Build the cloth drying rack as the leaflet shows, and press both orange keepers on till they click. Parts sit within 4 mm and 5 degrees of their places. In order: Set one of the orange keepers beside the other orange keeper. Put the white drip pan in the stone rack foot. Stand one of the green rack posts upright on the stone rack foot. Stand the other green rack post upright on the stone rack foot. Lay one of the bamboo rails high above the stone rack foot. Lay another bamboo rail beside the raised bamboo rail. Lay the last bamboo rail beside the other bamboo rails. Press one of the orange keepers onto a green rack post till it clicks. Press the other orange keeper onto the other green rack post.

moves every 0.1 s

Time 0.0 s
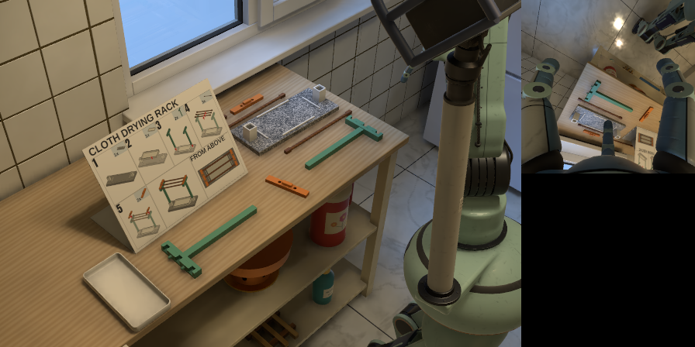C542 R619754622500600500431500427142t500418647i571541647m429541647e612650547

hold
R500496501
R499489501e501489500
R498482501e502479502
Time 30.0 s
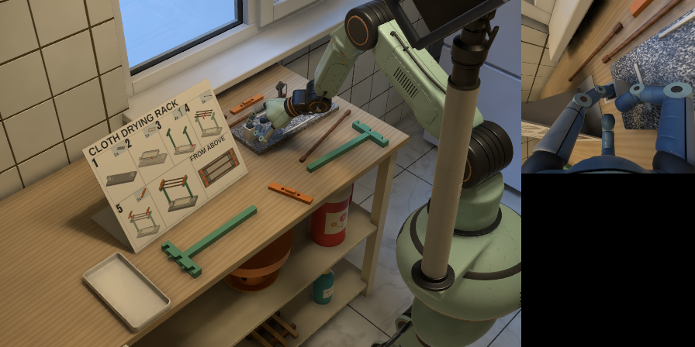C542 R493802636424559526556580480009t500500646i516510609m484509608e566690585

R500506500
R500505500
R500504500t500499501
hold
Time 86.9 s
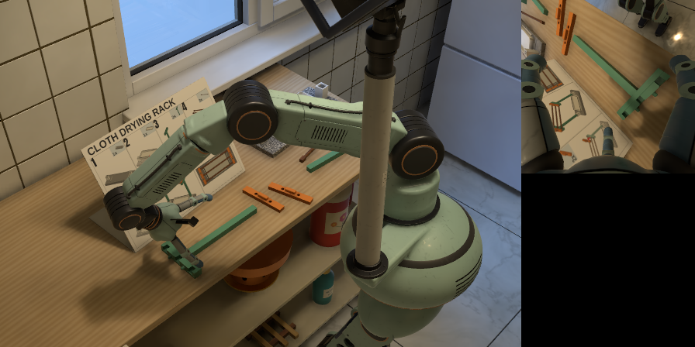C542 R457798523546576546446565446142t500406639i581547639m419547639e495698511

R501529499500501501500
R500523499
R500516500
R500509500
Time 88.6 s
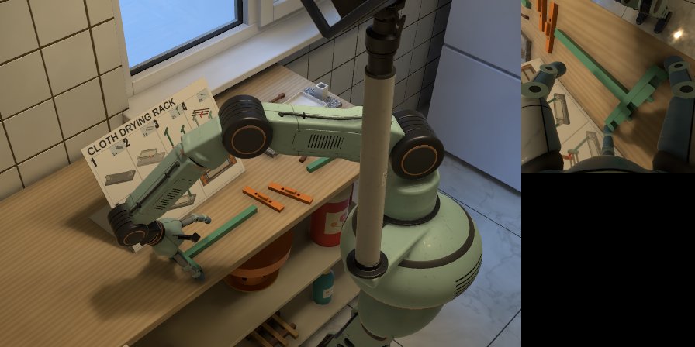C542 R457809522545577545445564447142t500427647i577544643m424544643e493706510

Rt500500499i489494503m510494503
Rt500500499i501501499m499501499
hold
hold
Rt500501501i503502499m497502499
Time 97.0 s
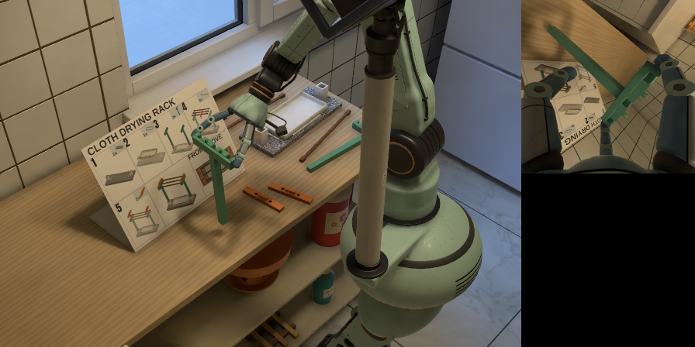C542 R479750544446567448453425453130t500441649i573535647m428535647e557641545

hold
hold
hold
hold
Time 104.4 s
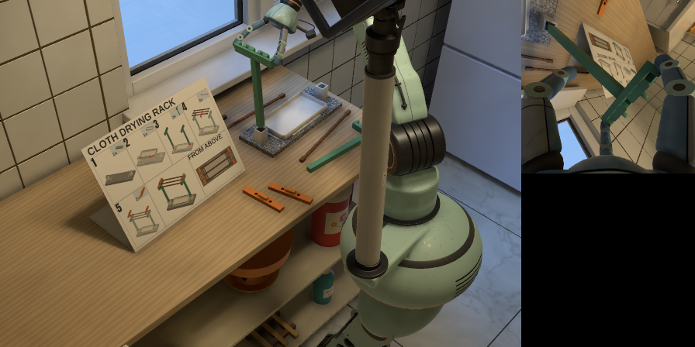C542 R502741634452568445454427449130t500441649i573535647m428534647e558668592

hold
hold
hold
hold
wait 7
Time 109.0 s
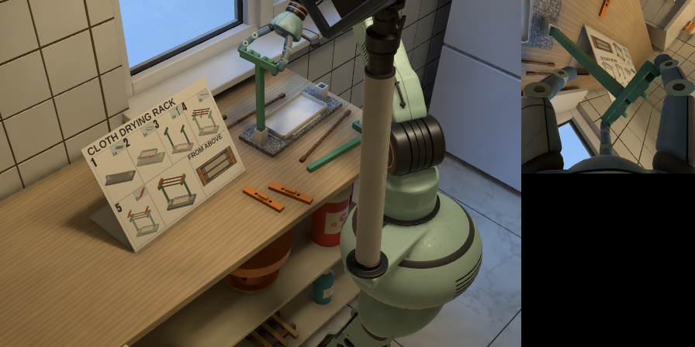C542 R505748637449563441458423453130t500441649i573534647m427534647e559675597

R503503503
R502504503499500501500
R501504501499500501500
R500504500
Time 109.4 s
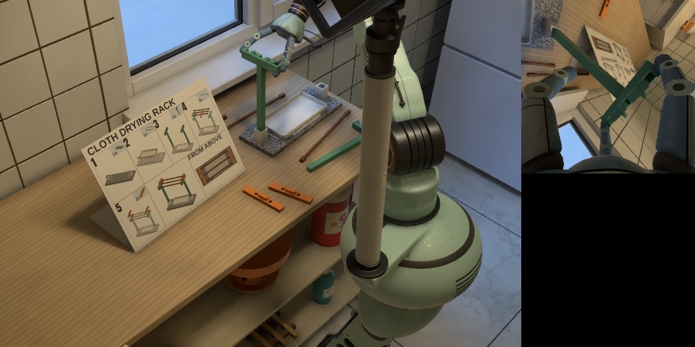C542 R506749638448562440459421454130t500441649i573534647m427534647e560677599

R500505500
R500505500
R500505500
R500505500
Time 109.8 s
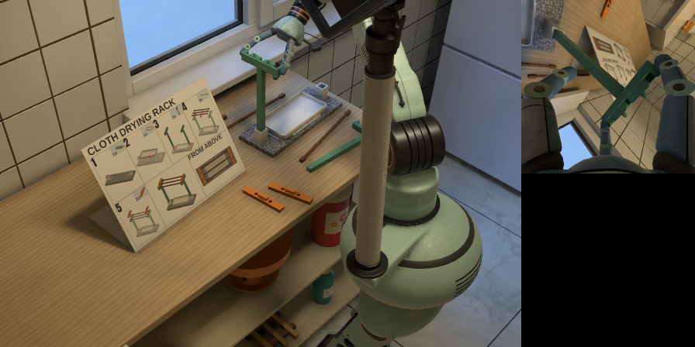C542 R506751638448562440459421454130t500441649i573534647m427534647e560678600

R500505500
R500505500
R501505500
R501505499
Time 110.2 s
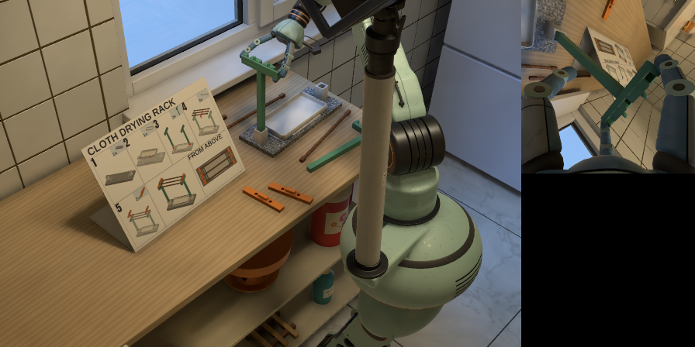C542 R506754638448562440459421454130t500441649i573534647m427534647e559678600

R500505500
R500504500
R500502500
hold
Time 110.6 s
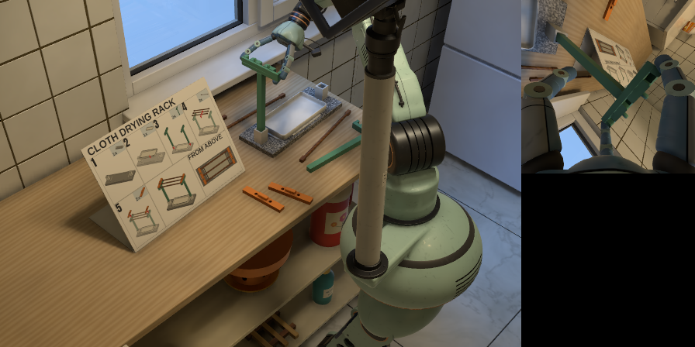C542 R506755638448561440459421454130t500441649i572535647m427535647e559679601

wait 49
Ri485495505m516495505
Rt500495500i488497504m512497504
Rt500482498i498503500m503502500
Rt500473494i506507495m494507495
Rt500474493i508509494m492508494
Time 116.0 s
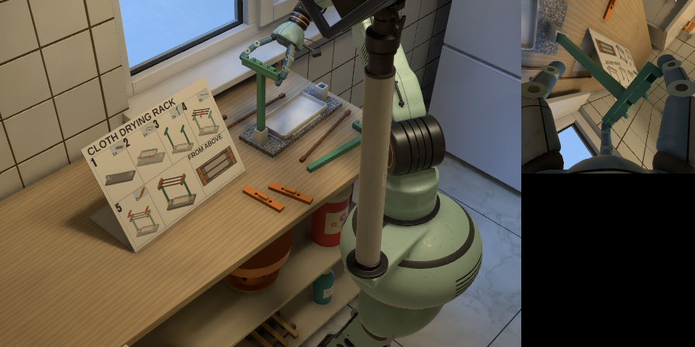C542 R506756638448561440459421454142t500421646i575539645m425539645e559679601

Ri508509494m492509494
R500500500t500491497i504506497m496506497
Rt500496498i500503499m500503499
hold
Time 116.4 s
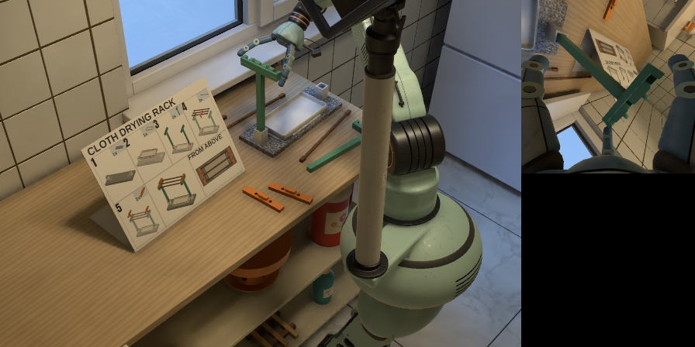C542 R506756638448562440459421454142t500408641i580546641m420546641e559679601

hold
hold
R500498500
R500495500
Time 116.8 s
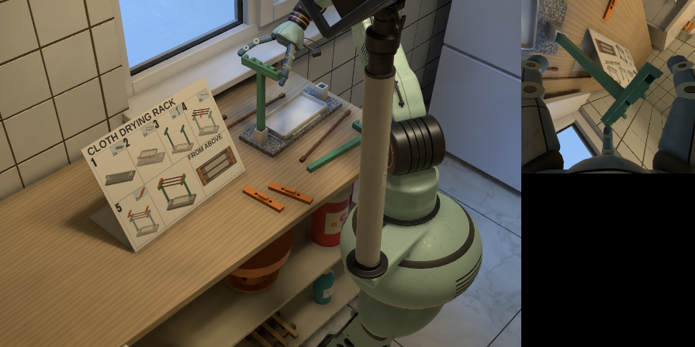C542 R506755638448562440459421454142t500408640i579546641m421546641e559679601

R502487500499501499500
R504479500498503497500t500499499i502501499m498501499
R509475500495508493500
R516475500491514488500
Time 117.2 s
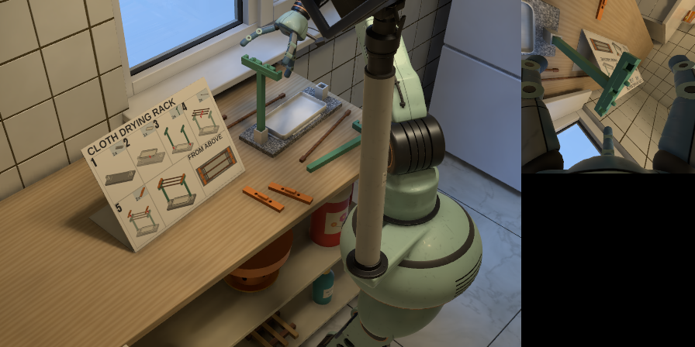C542 R509746638448562442449423463142t500407640i581547640m419546640e561675598

R522484500488519484500
R526494500485523481500
R527504500484524480500
R527510500484524480500
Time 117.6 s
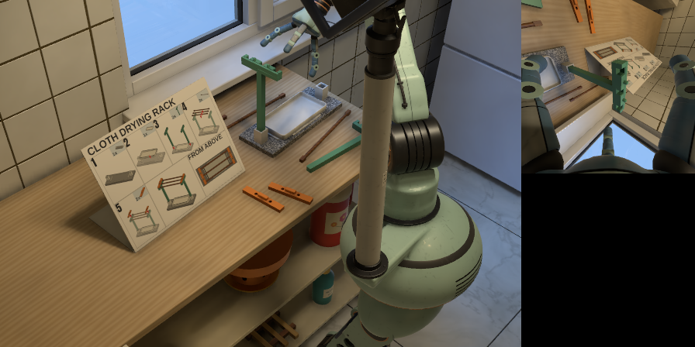C542 R519744638447565445424435497142t500407640i581547640m419546640e567669595

R527514500484524480500
R528516500483525480500
R528518500483525480500
R528520500484525480500
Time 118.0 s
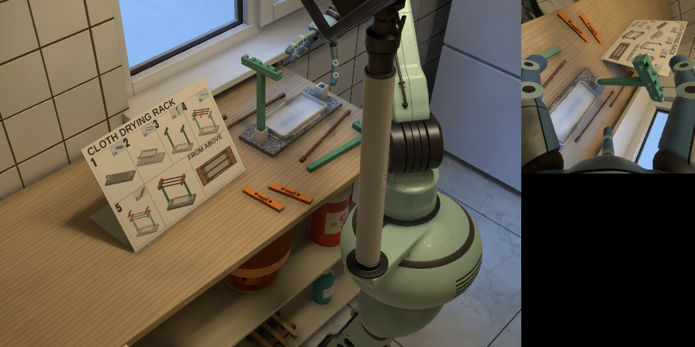C542 R532752639447568449417469546142t500407640i581547640m419546640e572668595

R530522499482527479500
R534525500480531477500
R535527500480532477500
R533527500481531478500
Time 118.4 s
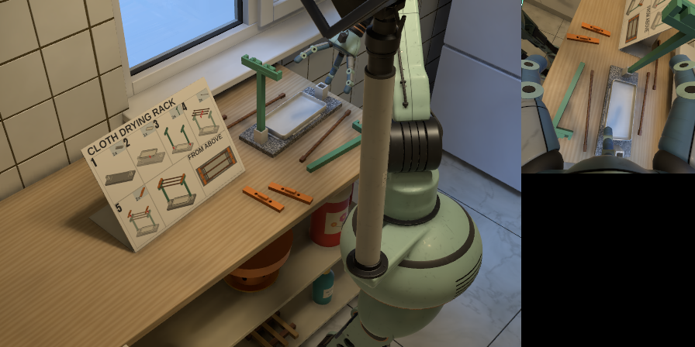C542 R547763639447571453445513582142t500407640i581547640m419546640e578669597

R533528500480531478500
R533528500480531479500
R533528500481531479500
R533527500481531480500
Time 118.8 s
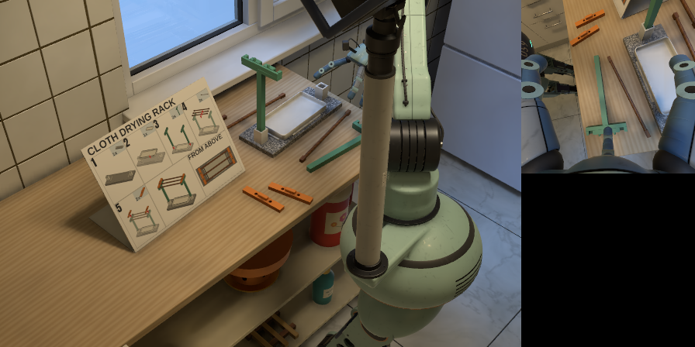C542 R561776639449574456496549587142t500407640i581547640m419546640e585673600

R532527500481531481500
R533528499481531480500
R529525500483528482500
R524520500486524485500
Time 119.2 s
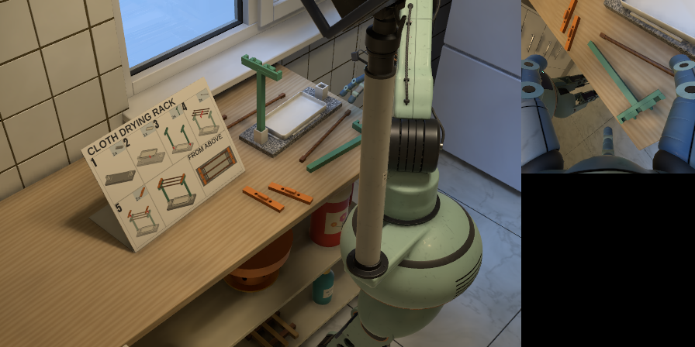C542 R573786639450575458541564565142t500407640i581547640m419546640e592679604

R517515500490517489500
R509508500495509494500
R504503500
R501501500500501499500
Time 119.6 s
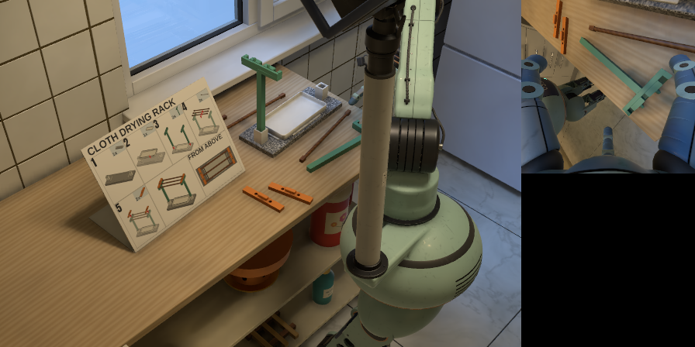C542 R578790639451577459559564549142t500407640i581547640m419546640e595682605

R500500500
hold
hold
R500503500
R500507501
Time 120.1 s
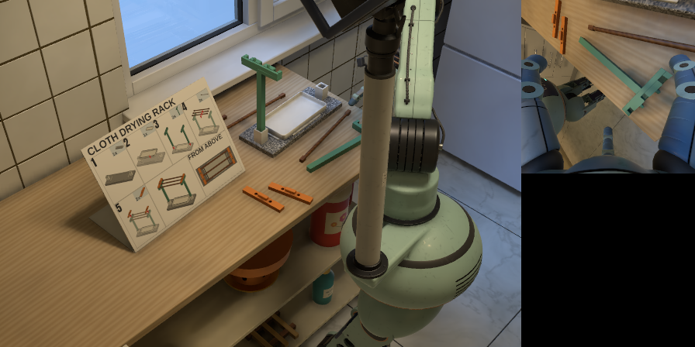C542 R578791639451577459559564549142t500407640i581547640m419546640e595682605

R499515501
R499523502
R500529502
R500530501501501499500
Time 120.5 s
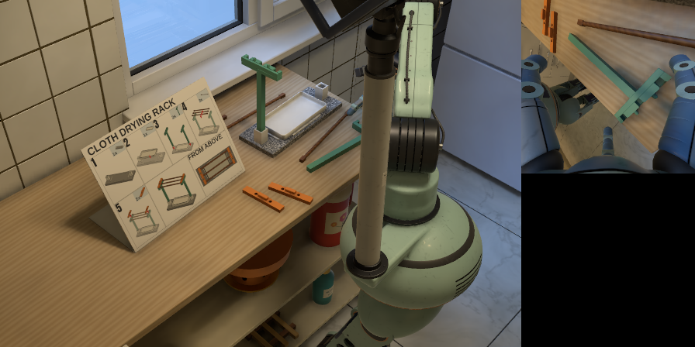C542 R578802640451577459559564549142t500407640i581547640m419546640e596689609

R500525500
R500517500
R500510500500500500500
R500506500
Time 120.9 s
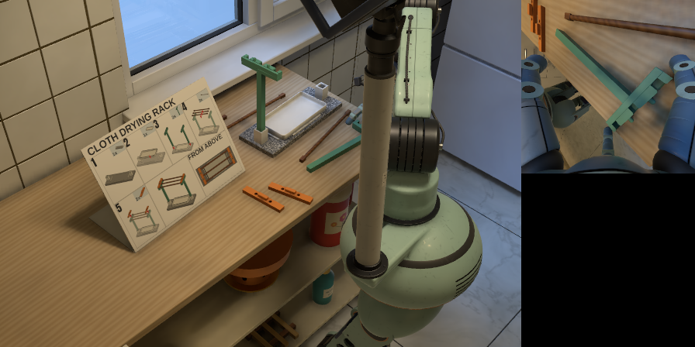C542 R578809640451577459559564549142t500407640i581547640m419546640e596694611

hold
hold
Rt500509506i491495506m508495506
Rt500512507i488493507m512494507
Rt500512506i488493506m512494506
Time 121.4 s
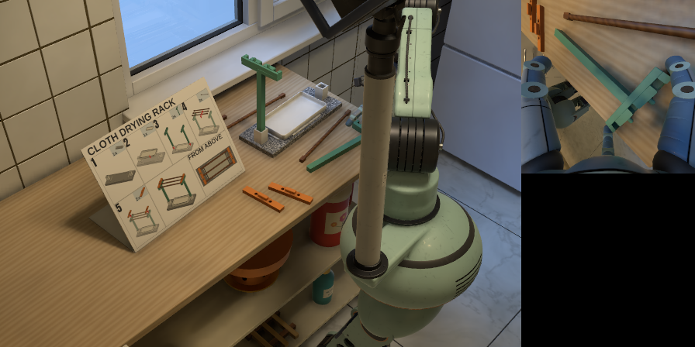C542 R578809640451577459560564549142t500413644i575544644m424544644e596694611

Rt500509503i489494503m508496503
Rt500506501i501501500m499501500
Ri502503499m499502499
Rt500504499m499502499
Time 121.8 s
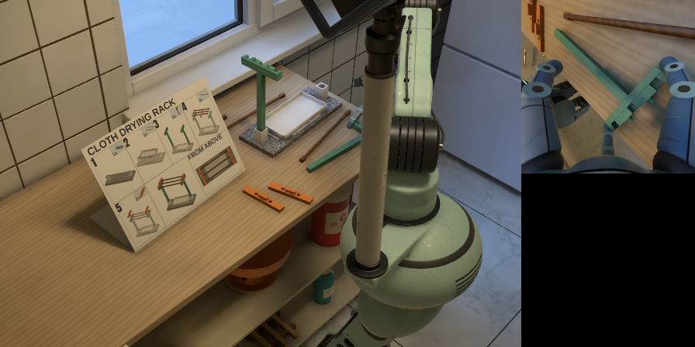C542 R578809640451577459560564549142t500423647i574541645m425542644e596694611

Rt500507499i501502499
Rt500500501i496498502m505498503
Rt500502502i490495504m511494505
Rt500505503i484491506m517491506
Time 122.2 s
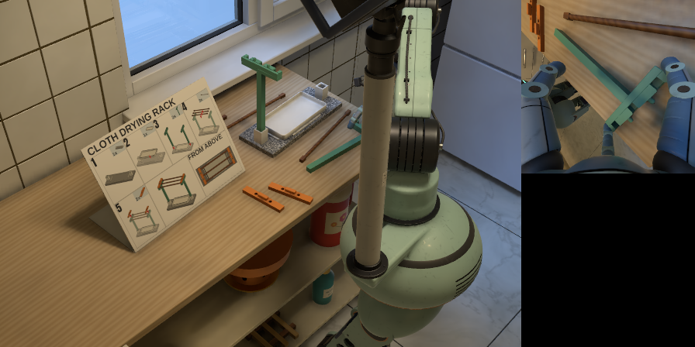C542 R578809640451577459560563549142t500426647i574542645m426542645e596694611

Rt500508503i484491506m517491506
Rt500506502
hold
hold
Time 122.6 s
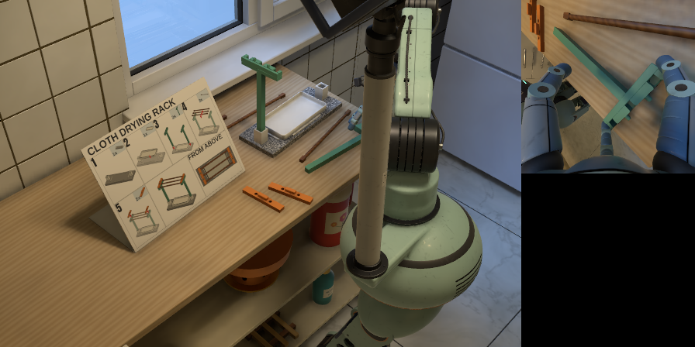C542 R578809640451577459560564549136t500434650i573536646m428536647e596694611

hold
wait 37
R499496499501500499500
R498489498502500497500
R495478496505500494500
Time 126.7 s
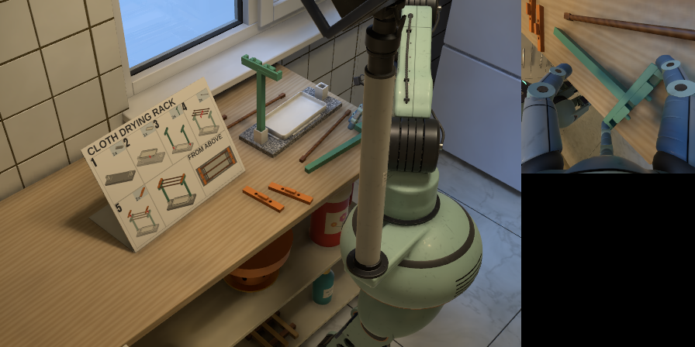C542 R578807640453579461561562550136t500434650i573536646m428536647e595691610

R492468494507500491500
R488460490509500489500
R484456487510500488500
R481458485510499487500
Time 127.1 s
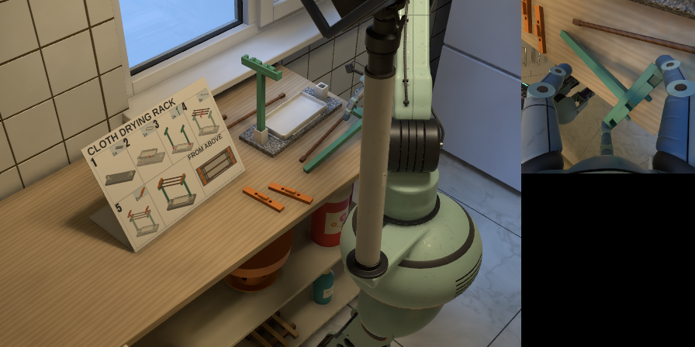C542 R573791636466590472569544557136t500434650i573536646m428536647e586670597

R479460484510499487500
R477463481510500488500
R473463479510500487500
R470466476510500486500
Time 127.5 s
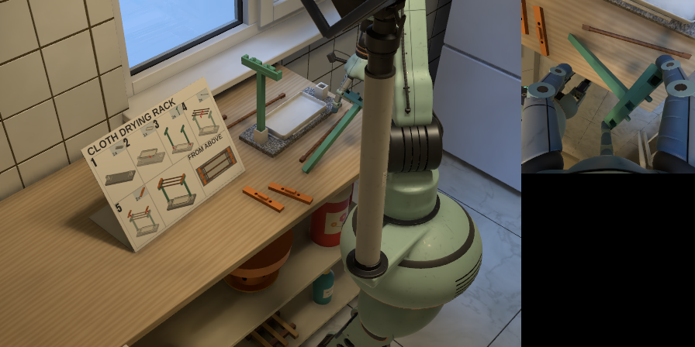C542 R564775628485598488576520562136t500434650i573536646m428536647e575651576

R469470475511500487500
R474475479511499487500
R481480485511500486500
R489483491512500484500
